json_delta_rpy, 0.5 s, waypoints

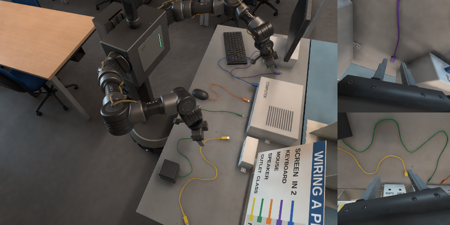R 584 -285 993, 23 12 -97, -47 88 0, 75. L 738 363 905, 44 24 -87, -48 88 0, 36. Base. Camera 735 -666 1868, -34 40 -85, 85 52 -10

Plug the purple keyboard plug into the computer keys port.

{"right": {"position": {"x": 0.2, "y": 0.3, "z": -0.5}, "rotation": {"roll": -0.1, "pitch": -0.3, "yaw": 0.0}}, "left": {"position": {"x": 3.6, "y": 1.0, "z": -6.1}, "rotation": {"roll": -0.1, "pitch": 0.3, "yaw": -0.5}}, "base": {"forward": 0.1, "left": 0.0, "turn_left": 0.0}}
